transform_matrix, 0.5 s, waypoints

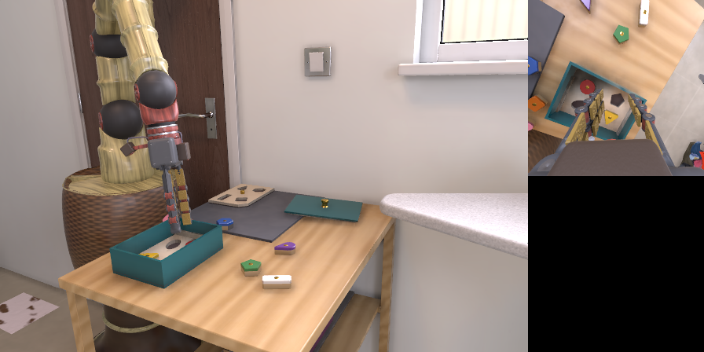R 483 -207 115, 15 -4 -99, 59 -80 12, 51. Camera 1128 -768 436, -57 78 -27, 81 58 -3
matrix: 0.795 0.588 0.150 0.483 0.599 -0.799 -0.043 -0.207 0.094 0.124 -0.988 0.115; gripper: 0.051

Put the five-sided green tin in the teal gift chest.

matrix: 0.744 0.564 0.357 0.605 0.628 -0.773 -0.089 -0.135 0.226 0.291 -0.930 0.092; gripper: 0.056
